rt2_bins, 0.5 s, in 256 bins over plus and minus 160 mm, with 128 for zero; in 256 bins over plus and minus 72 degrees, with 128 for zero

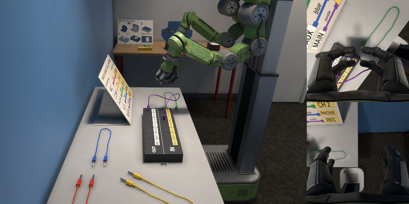R 458 -160 258, 50 5 -87, 2 -100 -5, 126, tips 18 -74 147, 18 74 147, -18 74 147, -18 -74 147. L 517 229 178, 18 -25 -95, -86 -52 -2, 12, tips 18 16 130, 18 -12 129, -18 -12 129, -18 12 129. Base. Camera 660 1530 678, -6 -90 -43, -100 5 3

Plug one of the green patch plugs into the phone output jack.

0 128 128 128 128 128 128 0 128 128 128 128 128 128 128 128 128 128 128 128 116 78 70 146 136 89 225 128 129 130 128 123 131 128 123 131 128 133 131 128 128 128
